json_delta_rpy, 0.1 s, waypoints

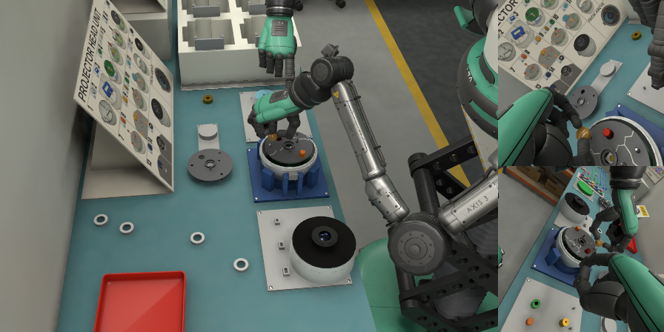R 469 -164 929, 0 5 -100, 3 100 5, 0, tips 33 78 95, 29 110 122, 5 40 64, -10 37 59, -22 38 54. L 491 12 912, 1 1 -100, -97 24 -1, 6, tips 18 -31 107, 18 -61 108, 6 -43 64, -10 -41 58, -21 -40 52. Base. Camera 502 860 1672, 3 -71 -71, -100 -4 0

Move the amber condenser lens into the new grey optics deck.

{"right": {"position": {"x": 1.1, "y": 0.3, "z": -0.7}, "rotation": {"roll": 0.0, "pitch": 0.0, "yaw": -0.2}, "thumb": {"thumb_x": 0.5, "thumb_y": -0.8, "thumb_z": 0.1}, "index": {"index_x": 0.1, "index_y": -0.1, "index_z": 0.0}, "middle": {"middle_x": 0.0, "middle_y": 0.0, "middle_z": -0.1}, "ring": {"ring_x": -0.1, "ring_y": 0.0, "ring_z": -0.1}, "little": {"little_x": 0.2, "little_y": 0.1, "little_z": 0.5}}, "left": {"position": {"x": 93.6, "y": -2.5, "z": -27.2}, "rotation": {"roll": -0.1, "pitch": -0.1, "yaw": 0.0}, "grip": 0.00, "thumb": {"thumb_x": 0.5, "thumb_y": -4.4, "thumb_z": -2.5}, "index": {"index_x": 1.0, "index_y": 5.0, "index_z": -2.4}, "middle": {"middle_x": 0.0, "middle_y": -1.0, "middle_z": -1.5}, "ring": {"ring_x": -0.1, "ring_y": -0.6, "ring_z": -0.6}, "little": {"little_x": -0.1, "little_y": -1.1, "little_z": -0.7}}, "base": {"forward": -0.1, "left": 0.2, "turn_left": 0.0}}
